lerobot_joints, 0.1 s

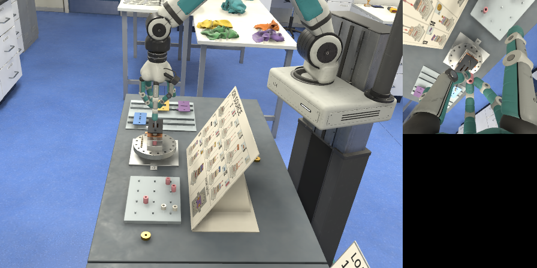R joints 12 28 105 0 47 25, 573 -105 217, 0 0 -100, 81 -59 0, 10, tips 0 -11 146, 100 -32 140, 8 11 146, -8 11 146, -91 -30 144. Torso joints 803. Base. Camera 911 1027 793, -35 -79 -50, -93 37 8
{"j1.pos": 11.6, "j2.pos": 27.7, "j3.pos": 105.0, "j4.pos": -0.2, "j5.pos": 47.3, "j6.pos": 24.6, "grip.pos": 6, "thumb_x.pos": 0.0, "thumb_y.pos": -11.0, "thumb_z.pos": 146.1, "index_x.pos": 99.6, "index_y.pos": -32.5, "index_z.pos": 140.2, "middle_x.pos": 7.8, "middle_y.pos": 11.1, "middle_z.pos": 146.0, "ring_x.pos": -8.1, "ring_y.pos": 11.2, "ring_z.pos": 146.1, "little_x.pos": -91.0, "little_y.pos": -29.5, "little_z.pos": 144.4, "t1.pos": 802.7, "forward.pos": 0.0, "left.pos": 0.0, "turn_left.pos": 0.0}

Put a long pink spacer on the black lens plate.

{"j1.pos": 11.6, "j2.pos": 28.2, "j3.pos": 105.1, "j4.pos": -0.2, "j5.pos": 46.6, "j6.pos": 24.6, "grip.pos": 0, "thumb_x.pos": 0.0, "thumb_y.pos": 0.8, "thumb_z.pos": 139.0, "index_x.pos": 99.8, "index_y.pos": -32.6, "index_z.pos": 140.4, "middle_x.pos": -0.1, "middle_y.pos": 1.7, "middle_z.pos": 139.1, "ring_x.pos": -1.4, "ring_y.pos": 1.9, "ring_z.pos": 140.1, "little_x.pos": -89.9, "little_y.pos": -29.1, "little_z.pos": 144.8, "t1.pos": 802.7, "forward.pos": 0.0, "left.pos": 0.0, "turn_left.pos": 0.0}
